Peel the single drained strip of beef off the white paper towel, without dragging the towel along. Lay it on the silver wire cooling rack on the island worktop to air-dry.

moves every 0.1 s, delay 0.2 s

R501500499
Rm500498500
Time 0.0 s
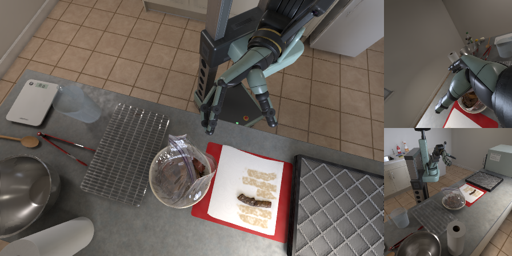C574 R524571274512540409401506489096t515488623i521606624m504606625r487607622e555568340

Ri498500500m500481499r500489501
Ri496500500m500456485r500458494
Ri495500500m502444462r502436467
Rm502457456r503448447
Ri498500500m502481468r502476456
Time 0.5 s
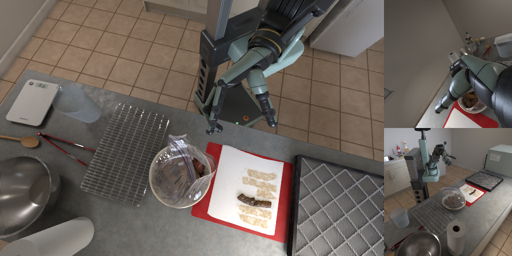C574 R524571274512540409401506489081t515488623i518606624m504563611r488564615e556568340

Rr501496478
Rm500499494r500499493
Ri499500500m500500495r500500495
R505505497501498501500t500503501i499496501
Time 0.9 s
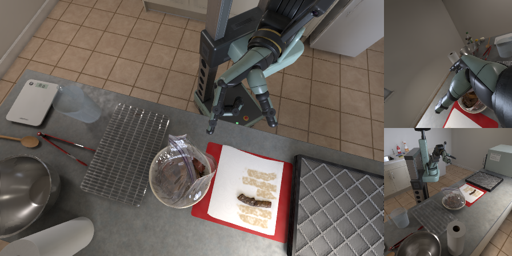C574 R524571274512540409401506489072t515488623i516605624m506544578r490540570e556568340

R511513495503495502500t500507501i500493501
R520525490506491503500t500510501i500490501
R529537486508487504500t500511500i500490500
R536545482508483505500t500509499i500490496
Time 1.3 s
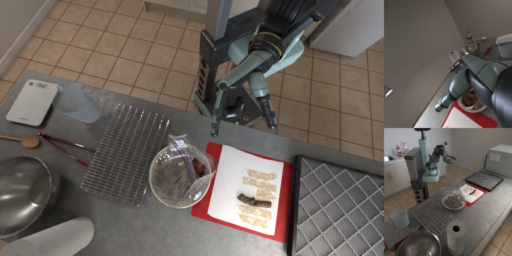C574 R527575273516543411401504485061t515494624i515598625m506544574r490540566e556570340

R539549481508481506500t500509495i500490491
R539551480506480506500t500511488i500490486
R539552480505479505500t501512484i501490486
R537554480504479504500t500508488i500496492
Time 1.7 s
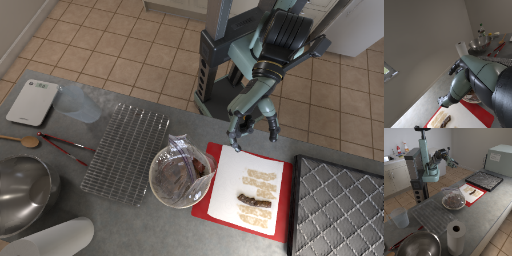C574 R539591267530552420406500466041t516508620i515583617m506544574r490540566e560581337

R535555479504479504500t500504493i501497496
R532557478504480503500t499502500i500499500
R529558477503481503500t500508499i501492497m500500497r500500497
R526560477503482503500t500501500i500499500m501500500r500500499
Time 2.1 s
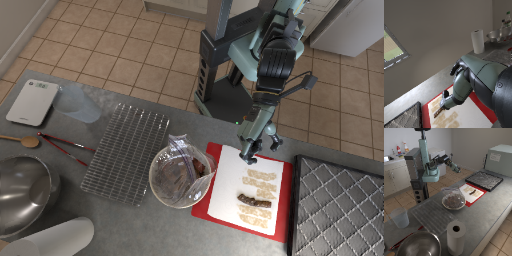C574 R552609261545557431417498444030t516516608i516577608m506544574r490540566e561595333

R522561476503482502500t501505498i501494498m500500499r500500498
R517561476504483502500t500497499i499503501m500500502r500500501
R512559476504484502500t500498499r500500501
R508551479504486502500m500500501
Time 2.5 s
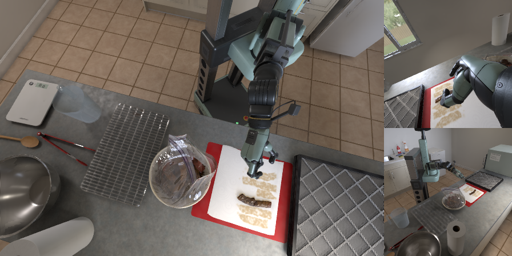C574 R560630254556561444430498428023t516520607i517572607m506544573r490540565e560609325

R505540483504489502500i500502500
R503526489503493501500
hold
hold
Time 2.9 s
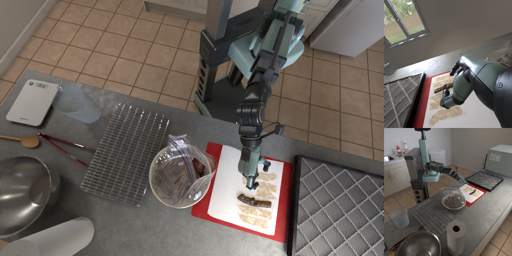C574 R563645248562564454441500419028t516517606i516576607m506544574r490540566e556619317

hold
R500500499500499501500
R502502496501497504500t500504500i500496500
R504505493503495507500t500503500i500497500
R508508490504492511500t501509498i501491497m500500497r500500498
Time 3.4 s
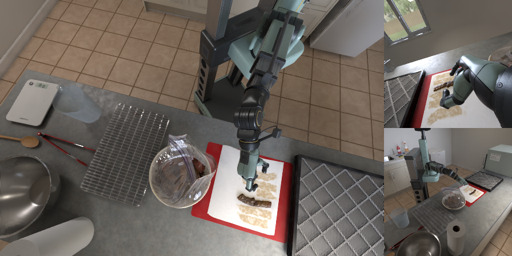C574 R563646248562564456442500419028t516517606i516576607m506544574r490540566e556620316

R510511488506489514500t500501500i500499500m500499500r500500501
R511512486506487517500t500502499i500496499m500500499r501500500
R511513485507487518500t501507498i501492498m500500498r500500498
R512513485506487518500t501499501i500502501m500500501r500500501
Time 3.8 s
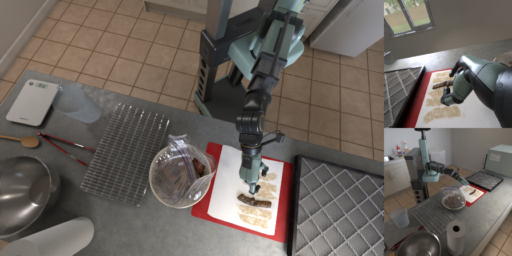C574 R565649245557574465450497413019t516523606i517571606m506543573r490540565e557619310

R513513485507487518500t500497501r500500501
R513514485507486518500m500500502r500500502
R513514485507486518500
R513514485507486518500t500499500
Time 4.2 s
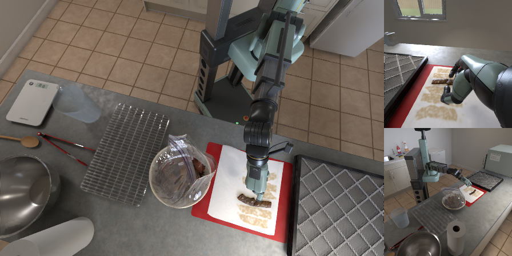C574 R568655241545587478465495406020t517523606i517572607m506543574r490540566e561617300

R512514485506487517500
R512514486506487517500
R512513486506488516500
R511511489505490514500
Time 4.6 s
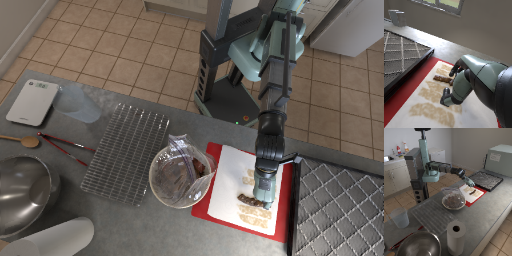C574 R572660236528596491481496402022t517521606i517573608m506543574r490540566e567617291

R508508491504493510500
R505505495502495506500
R502502498501498503500
hold
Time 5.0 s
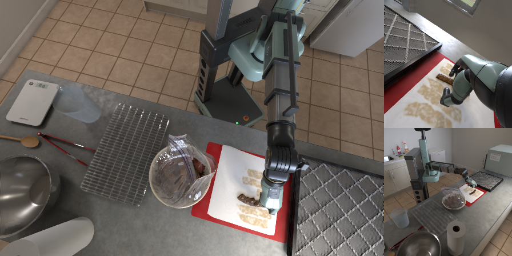C574 R575664233514599499493500400022t517521606i517573608m506543574r490540566e571617285

hold
hold
R502505493500500501500
R503511486500500503500
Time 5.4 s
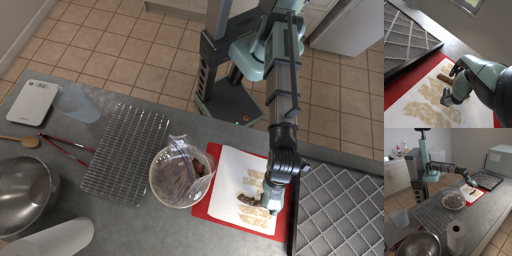C574 R575664233512599499494500400022t517521606i517573608m506543574r490540566e572617285

R505516480501500504500
R505518479501500504500
R504515484
R502513489500500502500
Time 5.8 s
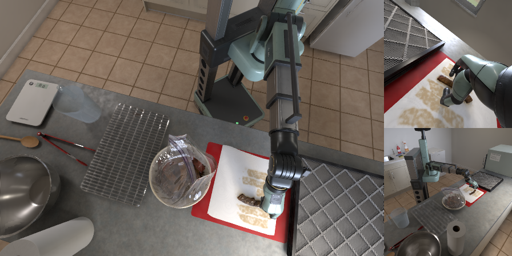C574 R576669228509600500494500400022t517521606i517573608m506543574r490540566e574621280

R501510494
R501510497
R501509498
R501509499
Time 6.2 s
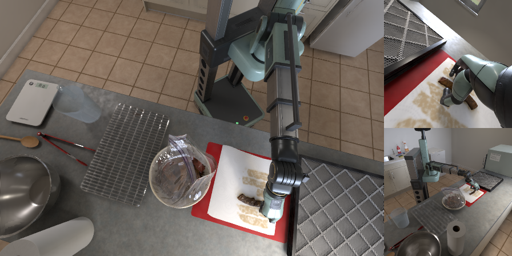C574 R576673225507600500494500400022t517521606i517573608m506543574r490540566e575624277

hold
hold
hold
R500500500
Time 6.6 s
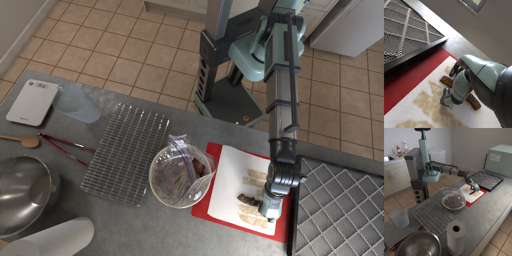C574 R576675225507600500494500400022t517521606i517573608m506543574r490540566e575626277

hold
hold
R500501500
R500502500
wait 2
R501500499
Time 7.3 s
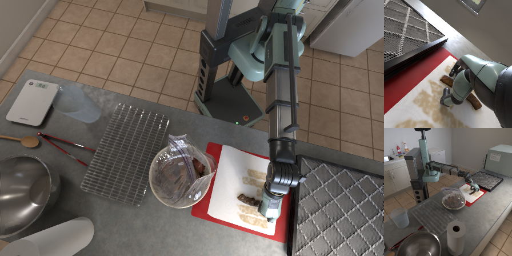C574 R576676225507600500494500400022t517521606i517573608m506543574r490540566e575627277

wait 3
R500501500
R500502500
R500502500
hold
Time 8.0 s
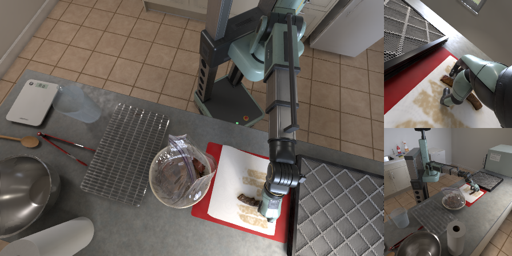C574 R576676225507600500494500400022t517521606i517573607m506543574r490540566e575627277

hold
R501500500
R501498500i499500501
R500498498
R500499495
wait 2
